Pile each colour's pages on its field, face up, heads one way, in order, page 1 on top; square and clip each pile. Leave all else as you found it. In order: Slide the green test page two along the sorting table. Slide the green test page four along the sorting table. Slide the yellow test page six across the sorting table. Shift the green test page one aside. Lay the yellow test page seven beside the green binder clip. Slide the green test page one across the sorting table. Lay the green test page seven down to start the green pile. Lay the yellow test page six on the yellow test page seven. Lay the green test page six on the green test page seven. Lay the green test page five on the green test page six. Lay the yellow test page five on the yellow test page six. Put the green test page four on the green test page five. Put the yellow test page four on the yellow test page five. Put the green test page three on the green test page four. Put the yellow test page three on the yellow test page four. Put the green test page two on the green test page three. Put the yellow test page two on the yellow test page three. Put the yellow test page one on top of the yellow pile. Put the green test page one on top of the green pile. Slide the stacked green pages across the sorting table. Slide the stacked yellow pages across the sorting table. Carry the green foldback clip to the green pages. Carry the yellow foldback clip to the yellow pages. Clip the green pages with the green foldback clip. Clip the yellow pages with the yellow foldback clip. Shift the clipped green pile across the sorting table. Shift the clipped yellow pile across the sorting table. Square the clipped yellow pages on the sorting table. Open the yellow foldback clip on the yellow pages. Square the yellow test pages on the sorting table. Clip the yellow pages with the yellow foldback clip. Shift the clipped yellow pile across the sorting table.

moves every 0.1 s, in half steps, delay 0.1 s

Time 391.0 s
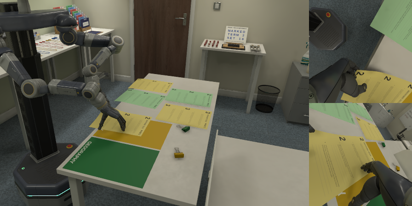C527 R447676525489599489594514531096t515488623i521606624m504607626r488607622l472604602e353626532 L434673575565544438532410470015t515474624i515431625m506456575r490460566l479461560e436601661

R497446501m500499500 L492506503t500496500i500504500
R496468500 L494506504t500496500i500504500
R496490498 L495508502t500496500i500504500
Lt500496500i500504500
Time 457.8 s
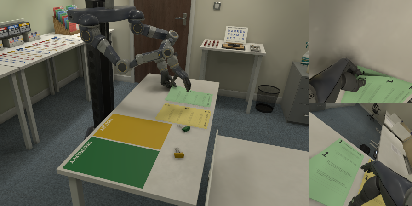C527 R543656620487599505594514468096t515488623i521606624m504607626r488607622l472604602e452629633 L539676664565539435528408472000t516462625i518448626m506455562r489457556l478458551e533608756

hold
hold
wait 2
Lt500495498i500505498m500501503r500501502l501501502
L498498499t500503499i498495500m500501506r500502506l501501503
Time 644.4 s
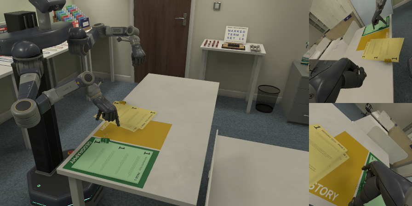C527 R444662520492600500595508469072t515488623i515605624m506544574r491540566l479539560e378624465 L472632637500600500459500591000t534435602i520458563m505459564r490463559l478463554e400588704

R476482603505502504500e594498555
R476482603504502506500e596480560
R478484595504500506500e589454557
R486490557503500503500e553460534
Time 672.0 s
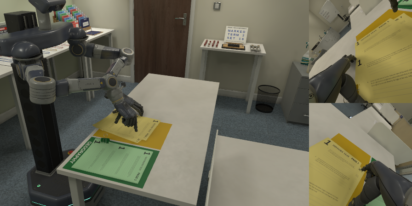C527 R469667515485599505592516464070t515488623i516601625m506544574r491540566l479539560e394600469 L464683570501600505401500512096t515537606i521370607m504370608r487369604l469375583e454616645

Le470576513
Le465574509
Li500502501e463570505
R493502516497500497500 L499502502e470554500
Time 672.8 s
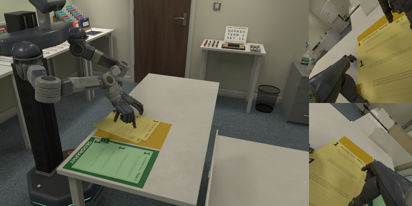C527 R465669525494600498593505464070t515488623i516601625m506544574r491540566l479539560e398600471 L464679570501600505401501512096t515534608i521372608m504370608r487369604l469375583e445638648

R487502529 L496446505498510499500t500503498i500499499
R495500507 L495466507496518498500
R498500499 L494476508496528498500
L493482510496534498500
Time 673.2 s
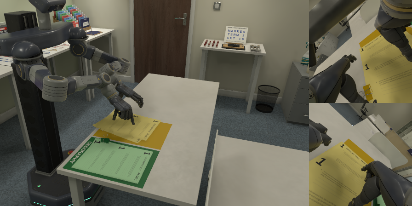C527 R463670531499600493594499465070t515488623i516601625m506544574r491540566l479539560e403601476 L463669571502600503403502522096t515536606i521371607m504370608r487369604l469375583e447634651

L493486512495536498500e484488556
L491488511494538499500e480488559
L493490512494538499500e477490558
L493492510495536498500e475492557
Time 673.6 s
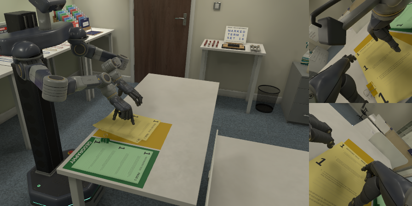C527 R463670531498600494594499465070t515488623i516601625m506544574r491540566l479539560e403601476 L462666573504600498413504549096t515536606i521371607m504370608r487369604l469375583e444632662

L493492510495536498500
L493492512495536498500
L493492512494536499500
L493494510494536499500
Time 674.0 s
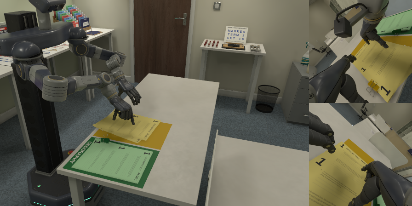C527 R463670531498600494594499465070t515488623i516601625m506544574r491540566l479539560e403601476 L461664575504600493430508571096t515536606i521371607m504370608r487369604l469375583e438629674

L493494510495536498500
L493494512495536498500e480476535
L493496512495536498500
L493494510495536498500
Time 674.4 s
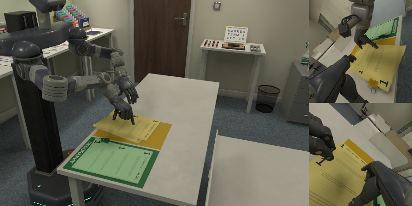C527 R463670531498600494594499465070t515488623i516601625m506544574r491540566l479539560e403601476 L459663577503599488452512587096t515536606i521371607m504370608r487369604l469375583e432625682

L493494510494536499500
L493494510494536499500
L493494512495536498500
L493494512495538498500
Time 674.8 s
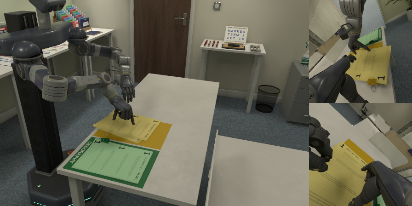C527 R463670531498600494594499465070t515488623i516601625m506544574r491540566l479539560e403601476 L458662580500599483478517596096t515536606i521371607m504370608r487369604l469375583e429623686

L491494509495538498500
L491494509495538498500
L491496509495538498500
L493496510496536498500e513506486
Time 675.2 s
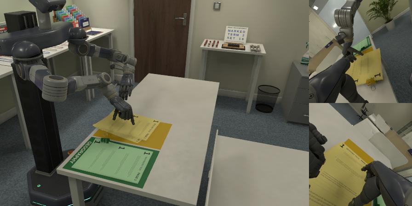C527 R463670531498600494594499465070t515488623i516601625m506544574r491540566l479539560e403601476 L457660582497598479507521597096t515536606i521371607m504370608r487369604l469375583e428627686

L493494510496536498500e515502485
L494494508496530498500e513504486
Le509502491
L498500499500504500500
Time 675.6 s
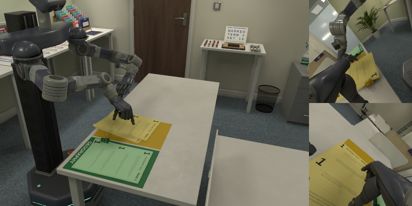C527 R463670531498600494594499465070t515488623i516601625m506544574r491540566l479539560e403601476 L456659584493597477530524592096t515536606i521371607m504370608r487369604l469375583e430628683

L498500499500500500500
hold
hold
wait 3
Lt519488508i501497499m500498500
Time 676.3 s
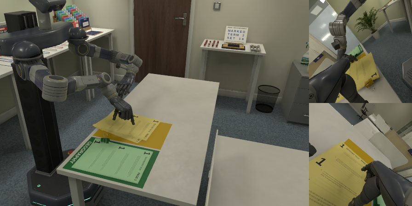C527 R463670531498600494594499465070t515488623i516601625m506544574r491540566l479539560e403601476 L456660584492597477530524592096t515536606i521371607m504370608r487369604l469375583e430628683

Lt551458509i502494497m500492500r499498500l499500501
Lt565424496i504492495m500486499r498494499l497501501
Lt546400473i504491493m500482495r496489495l493501501
Lt501400459m500486494r496489494l492502501
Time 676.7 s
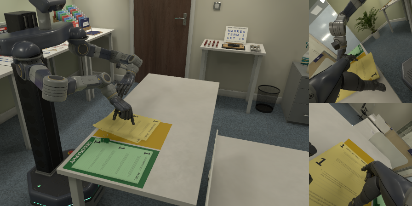C527 R463670531498600494594499465070t515488623i516601625m506544574r491540566l479539560e403601476 L456660584492597477530524592096t575484612i524363603m504358607r486365603l467376584e430628683

Lt478432469m500493496
Lt477467484i501499500
Lt487493500i500518513m500510510r500502503l499500500
Lt495509512i497570517m501558525r501528519l500510510
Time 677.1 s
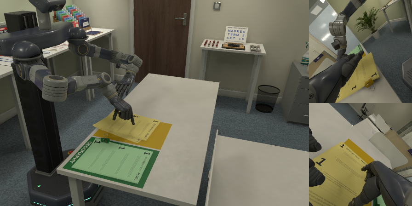C527 R463670531498600494594499465070t515488623i516601625m506544574r491540566l479539560e403601476 L456660584492597477530524592032t565400574i526358599m504348602r483356598l460377585e430628683

Lt489522522i494596484m501602500r505583515l506547520
Lt477530523i495576451m501597456r507603474l515580497
Lt475523516i497533450m502555439r506573444l517572461
Lt482512506m501513459r503528450l517537453
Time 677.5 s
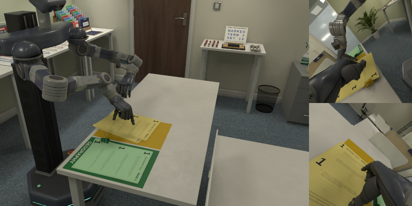C527 R463670531498600494594499465070t515488623i516601625m506544574r491540566l479539560e403601476 L456660584492597477530524592000t547423598i521458578m505457591r489453599l465446598e430628683

Lt494506501i500499493l506505471
Lt499504501i500499497m500500496r500500495l499500490
Lt500504501r500499495l500499496
Lr500499495
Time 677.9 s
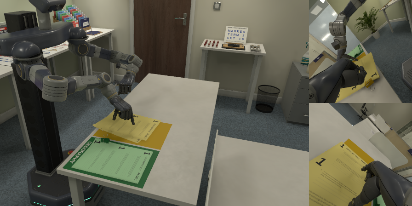C527 R463670531498600494594499465070t515488623i516601625m506544574r491540566l479539560e403601476 L456660584492597477530524592000t536433601i521458564m506460565r490463563l478463556e430628683

Ll500500499
Lt499500500
hold
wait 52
R502522496499502497500
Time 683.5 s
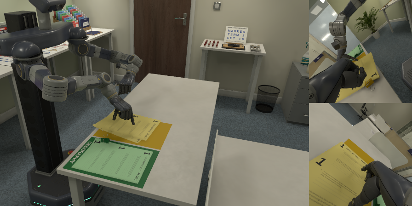C527 R463670531498600494594499465070t515488623i516601625m506544574r491540566l479539560e403601476 L456660584492597477530524592000t535435602i521458563m506460564r490463559l478463555e430628683

R505544493
R504542495499500497500
R503528497 L497500501
R500520500e505504504 L489504510500498500500
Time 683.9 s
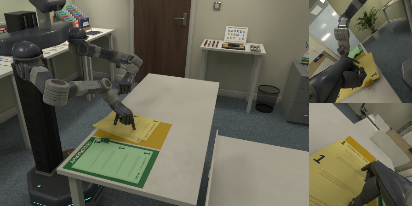C527 R465677530500600493593498464070t515488623i516601625m506544574r491540566l479539560e403605476 L456660584492597477530524592000t535435602i521458563m506460564r490463559l478463555e430628683

R497514503e505502504 L481510518500496500500
R490508507i500505498 L480514522500494500500
R483506514500502500500i500506498 L481514522500494500500
R474506524 L480512520500494500500
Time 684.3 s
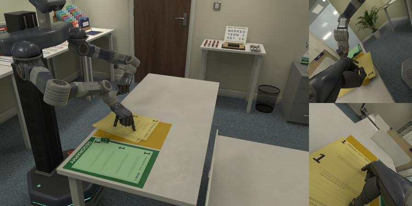C527 R464679531500600493593498464070t513487623i515602625m506544574r491540566l479539560e404606477 L452662588493597477527524593000t535435602i521458563m506460564r490463559l478463555e426630686

R472506529498502499500i500506498 L482512521
R469506530498504499500t503501501 L481514522500496500500e468504519
R469506530i500501500 L480512520500494500500
R473506525501502498500t505502501i500498501 L486506511
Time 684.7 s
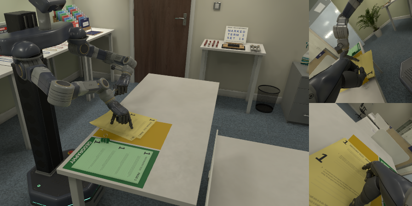C527 R459679537499600493593498462075t513486622i515608623m506544574r491540566l479539560e406608479 L448665592494597476523524594000t535435602i521458563m506460564r490463559l478463555e418632690

R479506519t505503501
R486504511499502497500
Rt504504501
hold
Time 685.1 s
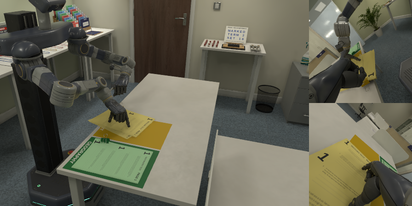C527 R455679541499600493592498461074t514486622i515606624m506544574r491540566l479539560e408610481 L447666593494597476522524594000t535435602i521458563m506460564r490463559l478463555e415633691

Rt504504502
Rt505505502
hold
hold
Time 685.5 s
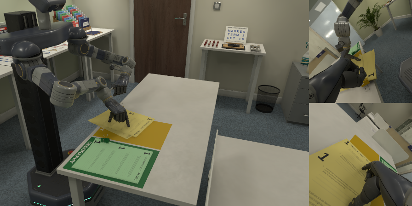C527 R455679541499600493592498461073t515487623i515605624m506544574r491540566l479539560e408610482 L447666593494597476522524594000t535435602i521458563m506460564r490463559l478463555e415633691

R498508499500500500500t505505501 L500516500
R498510499501500503500t504505501 L500534500500502500500
R497508503501496503500t504506501 L498540499
R495508507500492500500e502496501 L500538500500502500500
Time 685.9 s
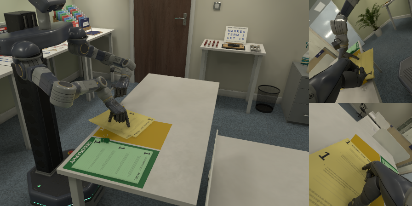C527 R455679541497600494592500462073t516488623i515607623m506544574r491540566l479539560e408610481 L447671593494597476523524594000t535435602i521458563m506460564r490463559l478463555e415635691

R494508504500494500500t502503501 L500538500501502498500
R495508502t502503500 L498534499501502498500e498508495
Ri501497501 L498520499500502500500
L498508499
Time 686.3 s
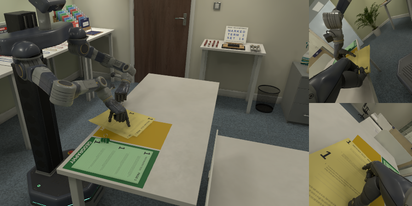C527 R455679542497600494594501465071t516489623i515608623m506544574r491540566l479539560e408608481 L447679593494597477524524594000t535435602i521458563m506460564r490463559l478463555e413638689

Rt501502500i501496501 L498510499
L500516500
Ri501497501 L500520500
L501524503
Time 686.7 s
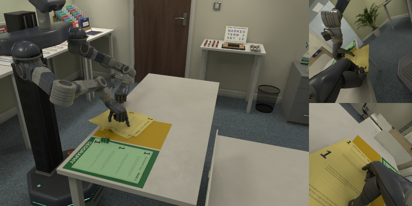C527 R455679542498600494594500465070t517490622i515605624m506544574r491540566l479539560e408608481 L447681593494597476525525594000t535435602i521458563m506460563r490463559l478463555e413639689

Ri502498501 L503532503
L503540503
Ri502500500 L504548506m500500503
Rt499502500i501499500 L502550505m499502505
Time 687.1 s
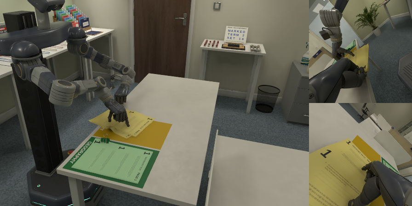C527 R455679542498600494594499465069t517490622i515604624m506544574r491540566l479539560e408609481 L447682593496597475525525594000t535435602i521458563m506459559r490463559l478463555e412640688

L500544504
Ri501500500
R501508494499498502500 Lm500502507
R499508487 Lm500502508
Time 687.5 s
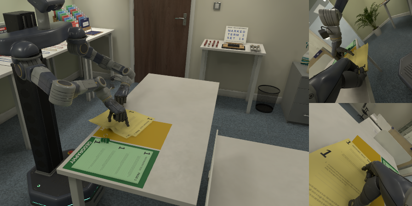C527 R454679542498600494594499465068t517491622i515604624m506544574r491540566l479539560e408609482 L447683592496596474525526593000t535435602i521458563m505459558r490463559l478463555e411642688

R499508482499498502500i501501500
R500508480499496502500 Lm500501508
R502508481i500501499 Lm500501509
R502508481 Lm500501510
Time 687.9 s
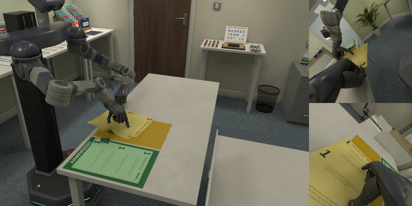C527 R454679538498600493594499467070t517490622i517606624m506544574r491540566l479539560e406608479 L447683593496596474525526593000t535435602i521458563m505460559r490463559l478463555e411642688

R501508483500498500500i499499500
R503508484500496500500t499502501 Lm500500511
R512508483 Lm500499511
R523508484499498502500t498502501i499501499 L499540502
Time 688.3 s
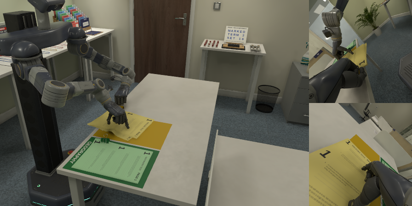C527 R455679536499600494595499469070t517489622i516604624m506544574r491540566l479539560e403607476 L447683593496596474525526593000t535435602i521458563m505461561r490463559l478463555e411642688

R527508484i499502499e499492497 L500532500m500498511
R529508484 L500524500m500498511
R528508486499498502500i500503498 L500516500m500498511e512494499
R525508487i501504498 L499512497m500498511
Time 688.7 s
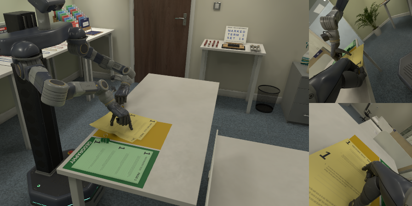C527 R460679533498600493595499470071t515489622i514605624m506544574r491540566l479539560e403606476 L447682593496597474525526593000t535435602i521458563m505460563r490463559l478463555e411641688

R523508488t501503500i501504498 L499510497
R518506488502500501500i501504498 L500508500
R510500493i501504498 L500502500m500500506
R502494496 L499490497
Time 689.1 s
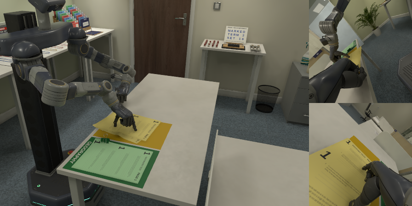C527 R465679531498600494596500471070t515490622i515606623m506544574r491540566l479539560e403606476 L448680594495597475525525594000t535435602i521458563m506459570r490463559l478463555e412640689

R498486499i501504498 L497470497m500502502
R496476498t500499501e501482498 L496448498m500501495e517472505
R496462500t500497501i500501500e499472497 L496440500m500501493e518468508
R497456501i499500500 L496440500m500499493e516472507
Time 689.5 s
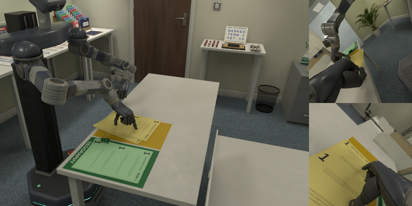C527 R465676530498600494596500471070t515490623i516606623m506544574r491540566l479539560e402604475 L448672593494597477525524594000t535435602i521458563m506460570r490463559l478463555e414636690

R497472501500498500500t500498500 L498442499m500500496e518474504
R498490499i500499500 L498446499
L498468499m500500499
L498490499
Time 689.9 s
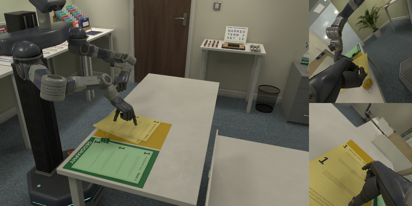C527 R465670531498600494596500472072t515488623i515605624m506544574r491540566l479539560e402600475 L448660593494597477525524594000t535435602i521458563m506460564r490463559l478463555e418630691

hold
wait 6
R498500499 L500500500
hold
L498500499
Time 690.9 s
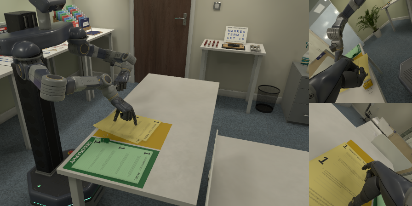C527 R465670530498600494596500472072t515488623i515606623m506544574r491540566l479539560e402600475 L448660593494597477525524594000t535435602i521458563m506460564r490463559l478463555e418630691

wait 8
Lt500505505i500502508m500500502
Lt497527520i501491536m500495522r500501509l501501503
Lt491566522i503451553m499469546r498487540l500500524
Lt483586504i503415535m498426545r497445556l496472549
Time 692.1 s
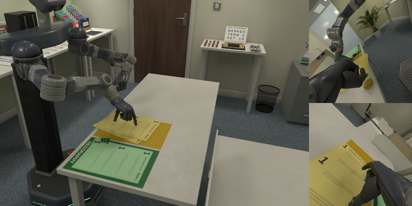C527 R465671530498600494596500472072t515488623i515606623m506544574r491540566l479539560e402600475 L448660593494597477525524594000t535441609i520460575m506460570r490463560l478463555e418630691

Lt484572489i501428512m499417522r496415538l491428538
Lt490544481i498456490m500439499r499419507l489415507
Li498484492m500474492l495439482
Lt499507494m500491496r501482491l499475481
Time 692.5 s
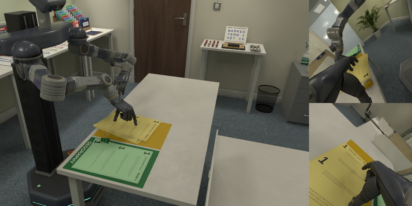C527 R465671530498600494596500472072t515488623i515606623m506544574r491540566l479539560e402600475 L448660593494597477525524594096t518530613i523378612m504378612r487387613l470401603e418630691

Lm500497498l501492491
hold
R500500485501502503500 L500500496502490501500t500500498
R503500464506506507500 L506502487504476502500t498500499
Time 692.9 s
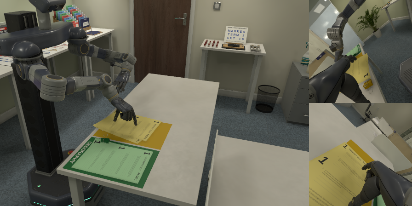C527 R465671530498600494596500472072t515488623i515606623m506544574r491540566l479539560e402600475 L448660593494597477525524594096t517537608i521370607m504370608r488369605l469376584e418630691

R503500449509506510500 L510502483506466501500t498500499
R502500446509506510500 L511502481506464501500e504482506
R504500447509506510500 L509500480505464502500e508478506
R503500449509506510500 L508500482505464502500e513480501
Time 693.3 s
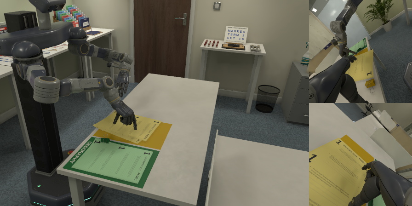C527 R466671521491600499594508468072t515488623i515606623m506544574r491540566l479539560e396600470 L450660590498598479502521598096t515536606i521370607m504370608r488369604l469375583e418628692

R503500449509506510500 L510502483504464500500e514484498
R504500447509506510500 L511502481504464500500e520482494
R502500461507506510500 L511500481505462502500
R500500485 L511502481505462502500
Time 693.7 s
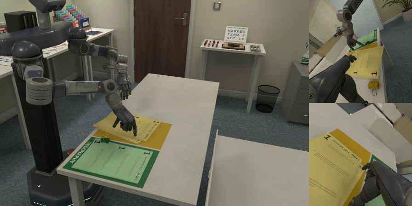C527 R467671509483598506591518464072t515488623i515606623m506544574r491540566l479539560e390600467 L453661586502599483475516595096t515536606i521370607m504370608r488369604l469375583e421623692

L510502483505464502500
L510500483505464502500
L511500481504464502500
L511502481504464500500
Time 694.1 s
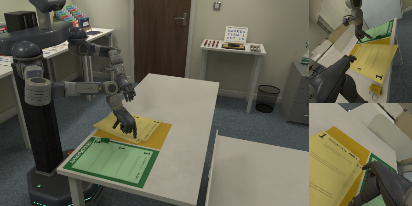C527 R467671508480598508591521463072t515488623i515606623m506544574r491540566l479539560e390600466 L456662582503599489449511585096t515536606i521370607m504370608r488369604l469375583e428624687

L511502481506462501500
L511500481505462502500
L511502481505464502500e544504445
L511502481506464501500
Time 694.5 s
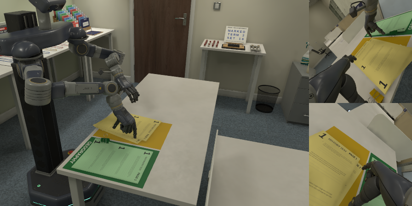C527 R467671507480598508591521463072t515488623i515606623m506544574r491540566l479539560e390600466 L458662578504600494427508568096t515536606i521370607m504370608r488369604l469375583e436628677

L513500481506464501500
L510502483505464502500
L510504483505464502500
L510504483506464501500
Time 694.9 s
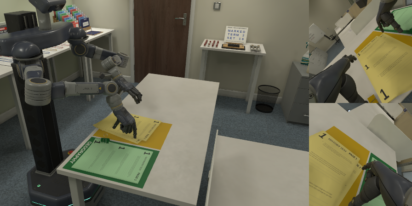C527 R467671507480598508591521463072t515488623i515606623m506544574r491540566l479539560e390600466 L461663574504600499411504545096t515536606i521370607m504370608r488369604l469375583e445629663

L510508483506466501500e523496438
L509514484505468502500e517498446
L507526490504478502500
L502542495502490501500
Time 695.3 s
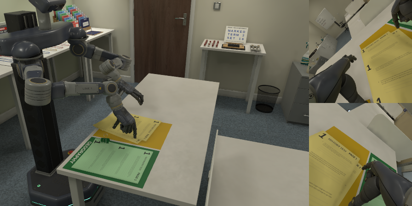C527 R467671507481598508591521463072t515488623i515606623m506544574r491540566l479539560e390600466 L464665570501600504402501520096t515536606i521370607m504370608r488369604l469375583e450629649

R497498501 L501554498
L500560500e487522510
L499546502
L499520502
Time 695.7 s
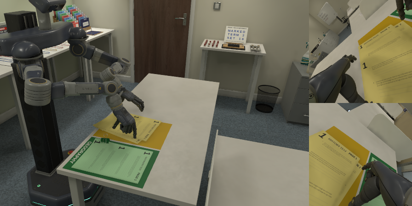C527 R467671507481598508591521463072t515488623i515606623m506544574r491540566l479539560e390600466 L465676569501600505401500515096t515536606i521370607m504370608r488369604l469375583e448634648

L497502501
hold
hold
hold
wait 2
